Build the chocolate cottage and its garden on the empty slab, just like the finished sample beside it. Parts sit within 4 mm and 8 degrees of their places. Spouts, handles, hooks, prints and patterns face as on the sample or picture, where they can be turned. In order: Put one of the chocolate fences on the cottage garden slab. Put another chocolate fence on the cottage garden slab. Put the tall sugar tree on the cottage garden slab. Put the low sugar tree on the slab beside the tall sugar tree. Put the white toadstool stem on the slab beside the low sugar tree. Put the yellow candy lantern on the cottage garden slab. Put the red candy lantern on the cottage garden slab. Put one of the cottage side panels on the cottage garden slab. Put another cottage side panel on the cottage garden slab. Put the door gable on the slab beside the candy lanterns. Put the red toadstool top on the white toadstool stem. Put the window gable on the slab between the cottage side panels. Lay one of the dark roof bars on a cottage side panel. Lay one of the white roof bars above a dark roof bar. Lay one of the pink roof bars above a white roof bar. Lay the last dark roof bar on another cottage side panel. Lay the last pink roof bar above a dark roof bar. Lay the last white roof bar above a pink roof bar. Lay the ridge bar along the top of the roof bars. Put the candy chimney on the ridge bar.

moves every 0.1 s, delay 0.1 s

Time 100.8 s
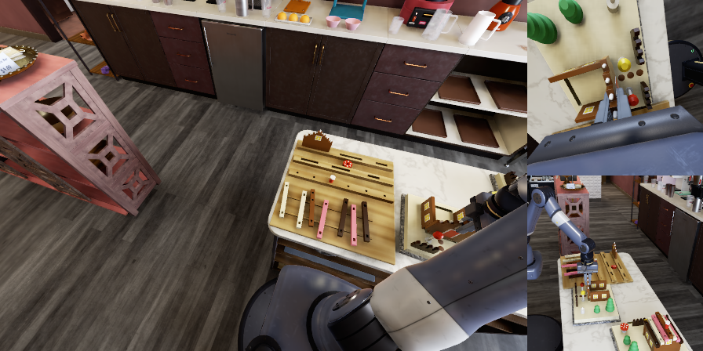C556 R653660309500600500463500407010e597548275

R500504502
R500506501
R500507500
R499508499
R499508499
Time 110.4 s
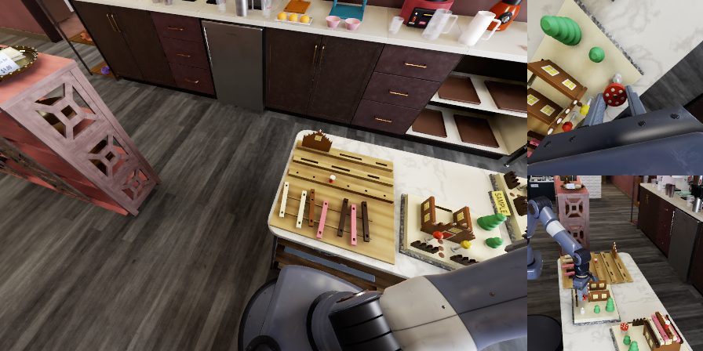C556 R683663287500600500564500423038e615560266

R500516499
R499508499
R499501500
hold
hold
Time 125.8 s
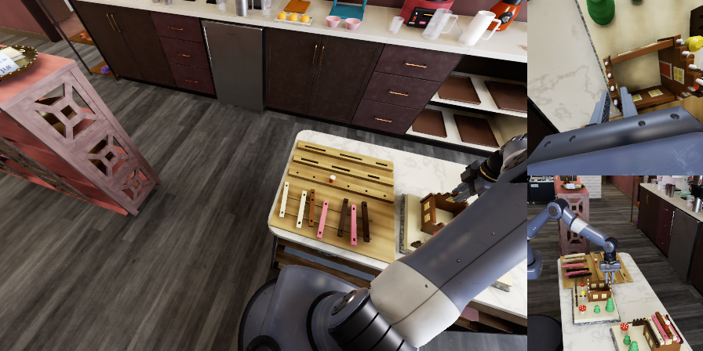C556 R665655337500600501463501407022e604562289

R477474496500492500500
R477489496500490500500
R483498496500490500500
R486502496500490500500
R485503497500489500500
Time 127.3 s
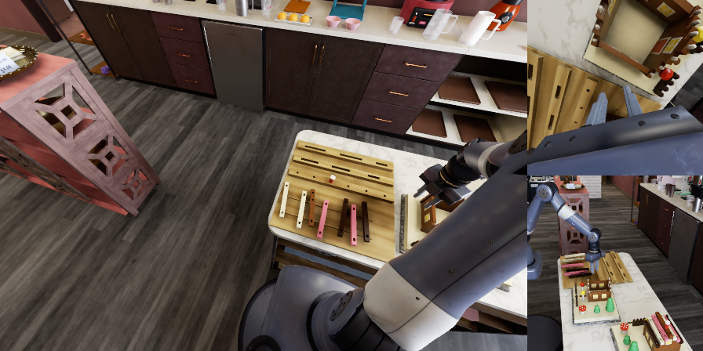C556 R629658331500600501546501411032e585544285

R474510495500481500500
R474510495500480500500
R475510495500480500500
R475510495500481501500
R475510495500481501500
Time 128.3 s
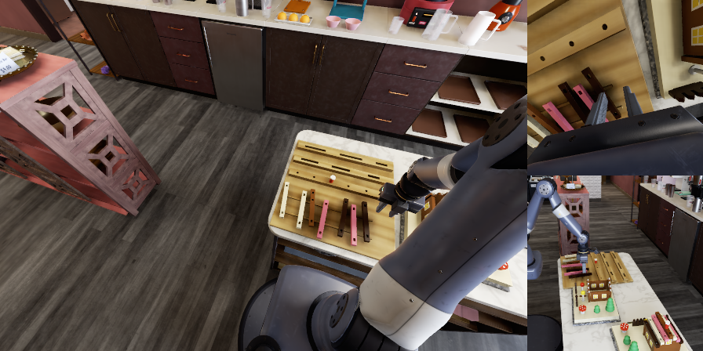C556 R603670327500600501593500463032e576542287

R487507497500490500500
R487508497500491500500
R485511497500492501500
R484514496500494501500
R489512497
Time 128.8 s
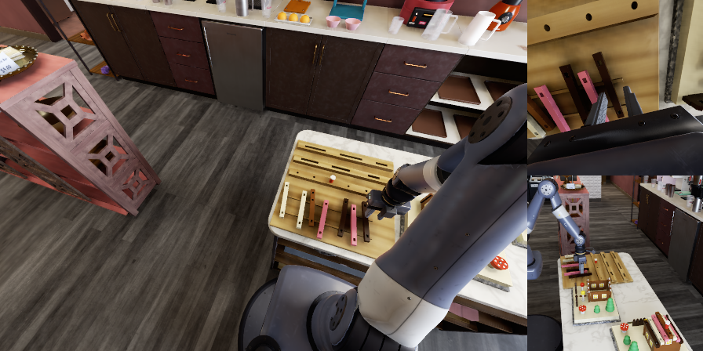C556 R595676326500600501598501479032e575543291

R495507498
hold
R500500500
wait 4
R501500499
hold
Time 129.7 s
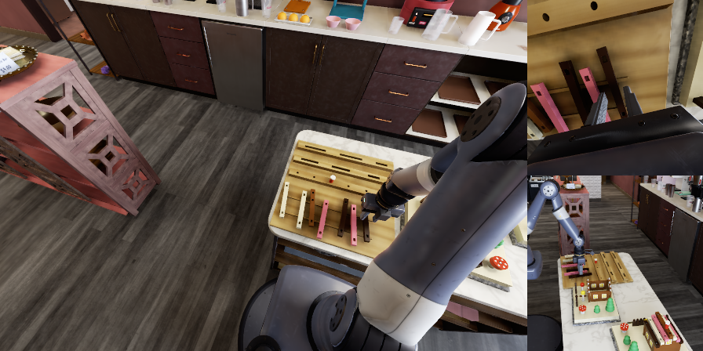C556 R594678325499600501598501479032e575544292

hold
R500500500
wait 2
R500506499
R500512499
R500513499
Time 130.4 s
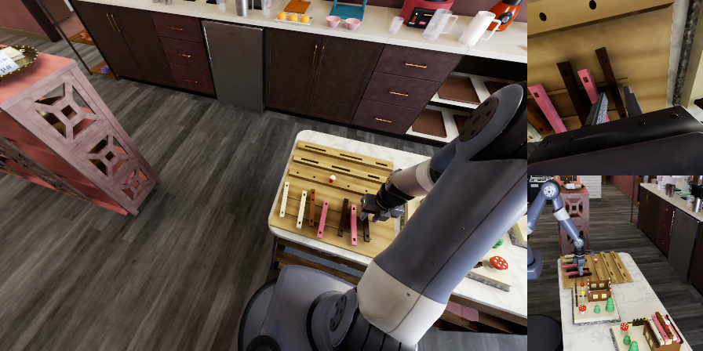C556 R594681325499600501598501479032e576546294

R500511499500499500480
R500507499
R500503499
hold
hold
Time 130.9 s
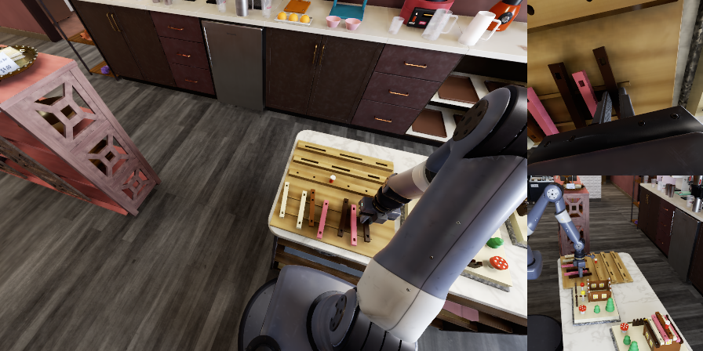C556 R594684325500600500598501480016e577548296

hold
R500500499500500500496
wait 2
R500492500
R501483500
R507469499500501500500
R515458498500502500500
R526456497500503500500
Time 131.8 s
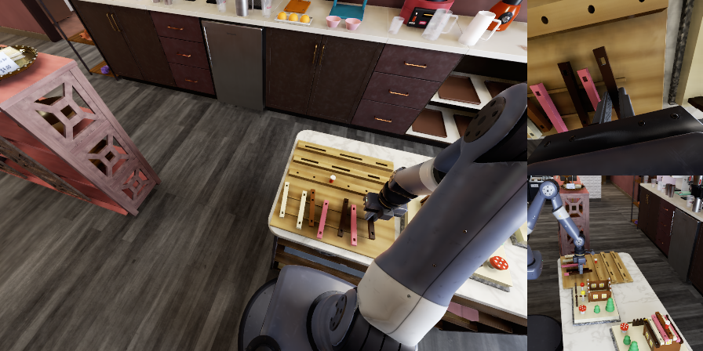C556 R597672325499600501598501479016e574541288

R535459496500503500500
R543467496500503500500
R548474496500504499500
R552480495500504499500
R553484495500504500500
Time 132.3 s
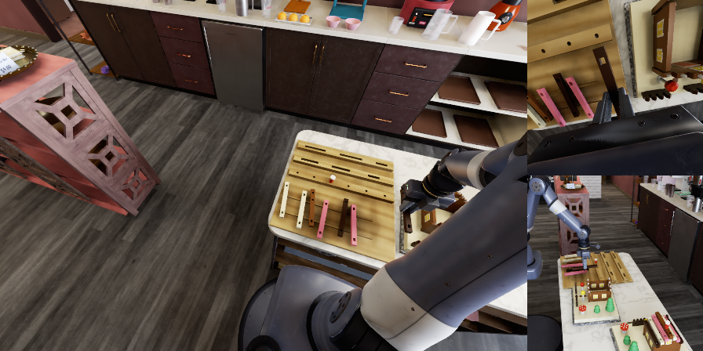C556 R621655323500600501596501472016e579538278

R554485495499504500500
R555486495499504499500
R554487494500503499500
R555488494500503499500
R555494495500504500500
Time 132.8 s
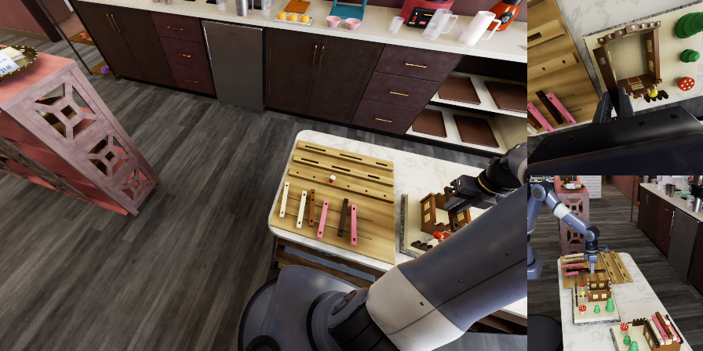C556 R650647320500600500594500466016e592545278

R554502495500504500500
R546515496
R534525497500501499500
R519526498
R507519499
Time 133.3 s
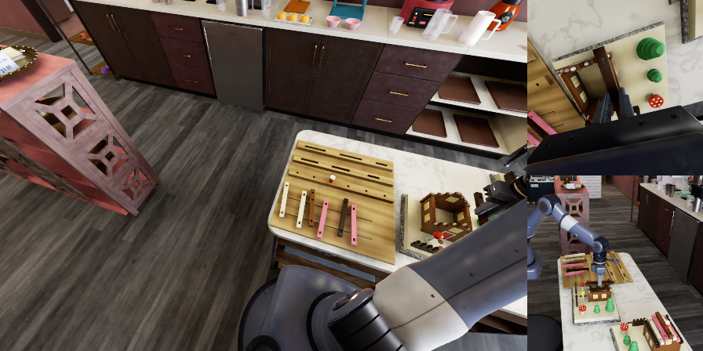C556 R672656318499600500593501462016e607559280

R500510499
hold
hold
R499499500
hold
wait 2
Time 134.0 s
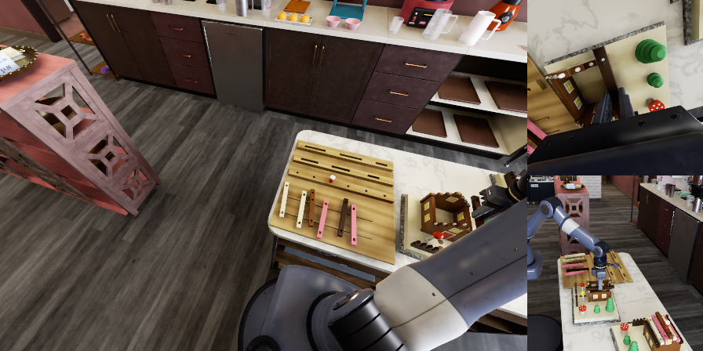C556 R672659318500600500593500463016e608560281

hold
hold
R498499499
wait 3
R499502500
R498504500
R498506500
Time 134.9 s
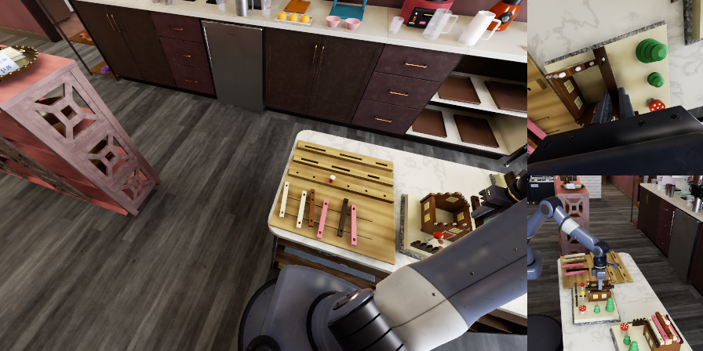C556 R672660318500600500593500462016e608560281

R499506500
R499507500501500500500
R498507500
R499506499
R499505499
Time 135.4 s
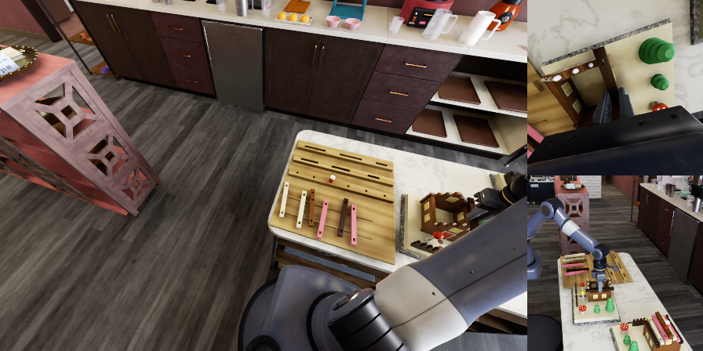C556 R671664319500600501593501462016e609562281

hold
R499500500
hold
hold
R499500499500500500510
hold
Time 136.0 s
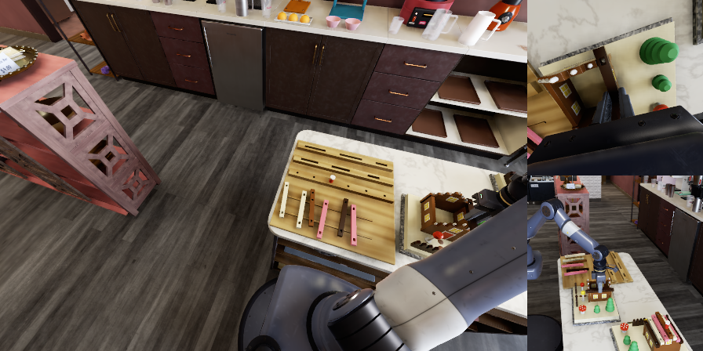C556 R671665319500600501593501462021e609562281

hold
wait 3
R499492500
R495484500500500500503
R478482503
R461485505500499500500
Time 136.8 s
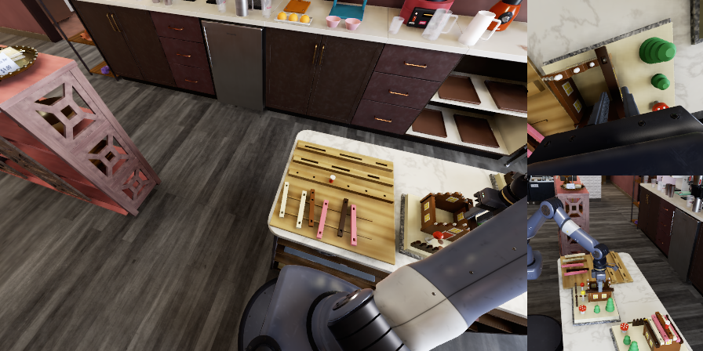C556 R669661319500600501593501462029e605558281

R450491506
R446499506500499500500
R444504507500498500500
R445505507500498500500
R445506507500498500500
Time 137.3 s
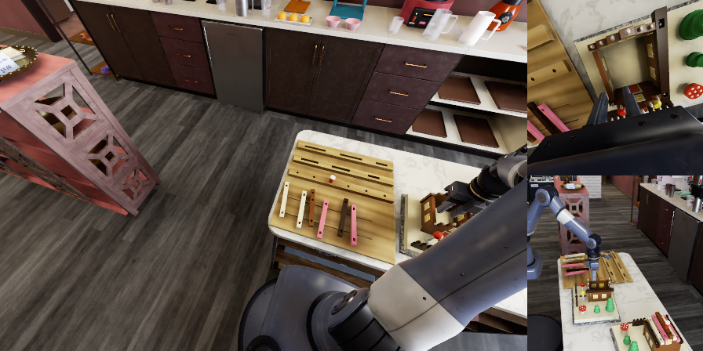C556 R642659323500600501594500465029e590546281

R444507507500498501500
R445507506500498501500
R445506506
R445506507500499500500
R445507507500498500500
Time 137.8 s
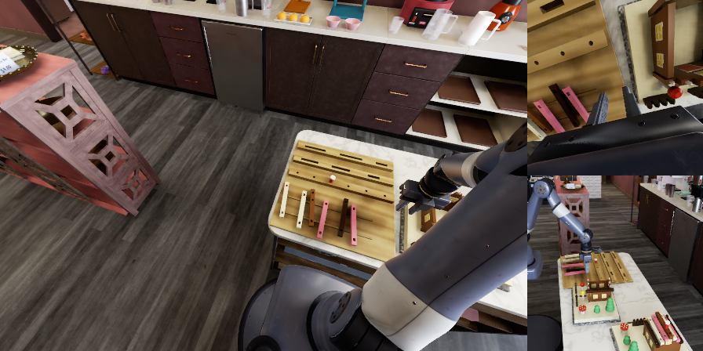C556 R612663327500600500595500468029e576540284

R445507507500498501500
R445507507500498501500
R446507507
R446507507501498501500
R445507507501498501500
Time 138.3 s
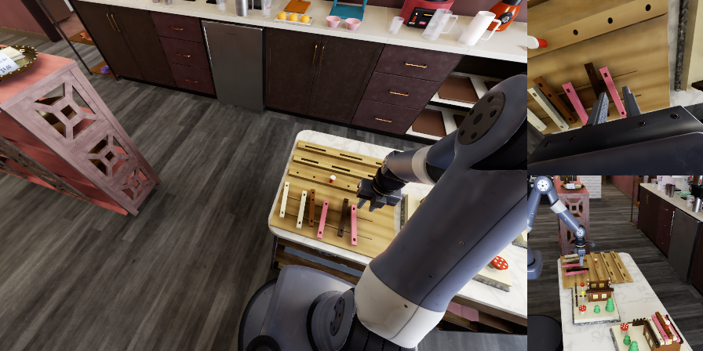C556 R581667331500600500596500471029e563538288

R446507507500498501500
R445508507
R446508507500498500500
R447510507
R451512507500499501500
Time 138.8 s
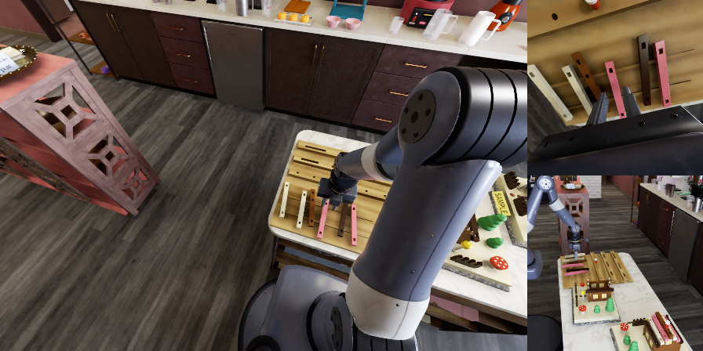C556 R552672335501600500597499474029e548540294

R462514506500499501500
R475513504
R488509502
R496505501
hold
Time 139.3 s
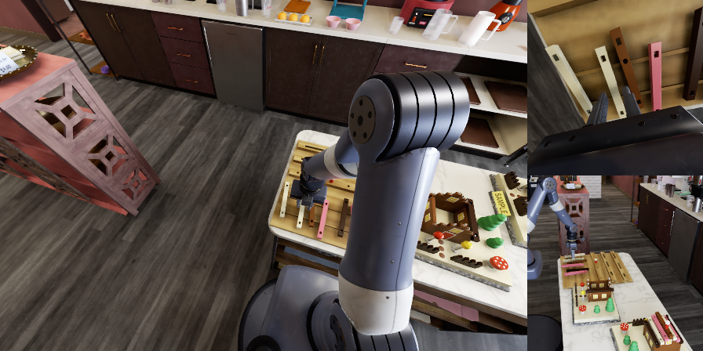C556 R537678337500600500597500475029e541544299

hold
hold
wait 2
R502500499
hold
hold
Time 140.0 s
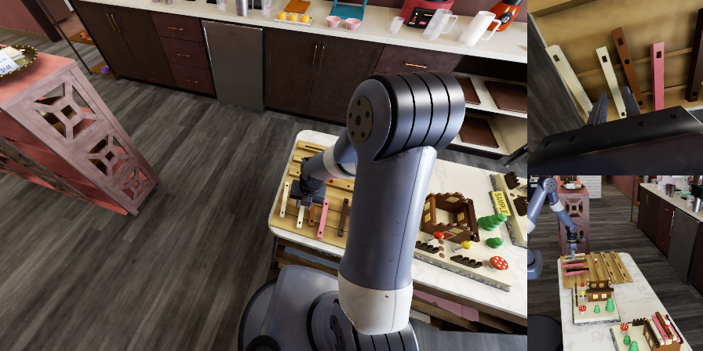C556 R537678337500600500597500475029e541544299

hold
R501505499
R501511499
R501513499
R500511500501500501483
R500507500
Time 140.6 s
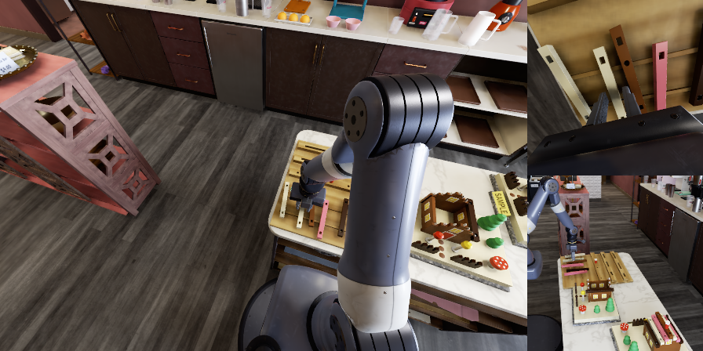C556 R537683337500600500597500475028e541548303

R501503499500500500500
hold
hold
R501493499
R504485499
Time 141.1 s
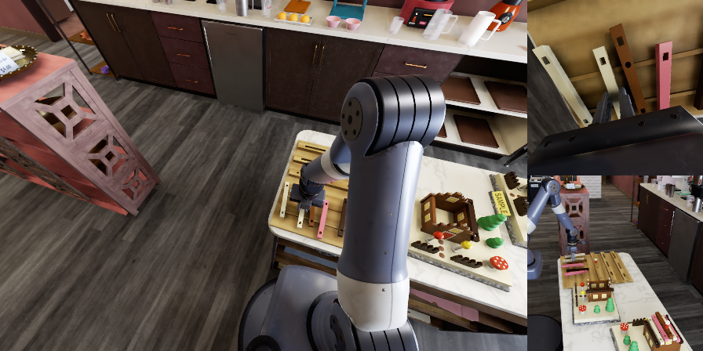C556 R537684337500600500597501475016e541547303

R518479497
R535477494500501500500
R547479493
R553482492500502500500
R554484492
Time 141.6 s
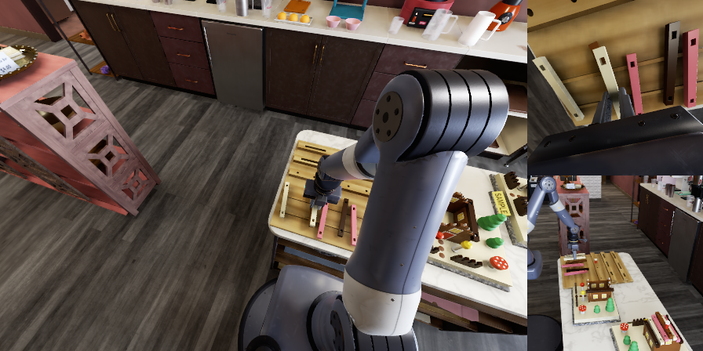C556 R553673335499600501597501474016e552540294

R554484492500502499500
R554484492
R554485493500501499500
R554485493500502499500
R555485493500502499500
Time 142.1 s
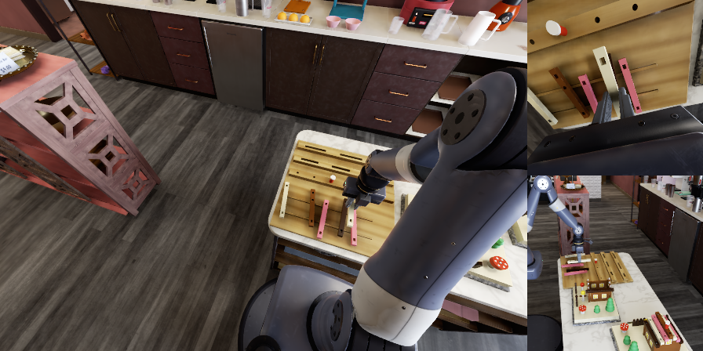C556 R582665331499600501596501471016e565537285

R555485492500502500500
R554485492
R554485493499502499500
R554485493
R555485493500502499500
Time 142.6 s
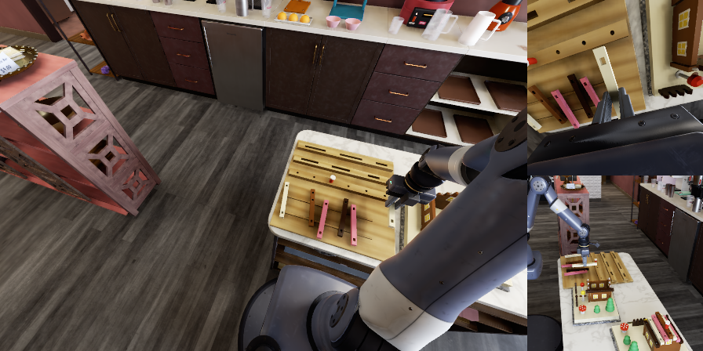C556 R611657327499600501595501467016e576538280

R554485493
R553485493500502500500
R553485492
R554487493500502499500
R554489493500502499500
